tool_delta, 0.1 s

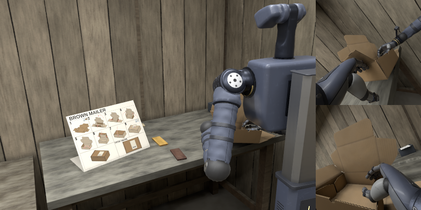R 511 637 1526, -94 24 -24, -32 -36 88, 30, tips 16 28 123, 21 71 125, 4 75 125, -10 86 122, -28 81 109. L 324 603 1367, 27 83 48, -41 56 -72, 81, tips 15 2 124, 19 -92 126, 4 -96 126, -13 -96 122, -27 -94 107. Base. Camera 1522, -1 30 96, 100 4 0

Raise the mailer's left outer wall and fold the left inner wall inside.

R495495506501502503507t499494501i500503500m500501500r498496500l501498501 L502485523488508513477t500480501i501507500m500506500r500501500l500499499
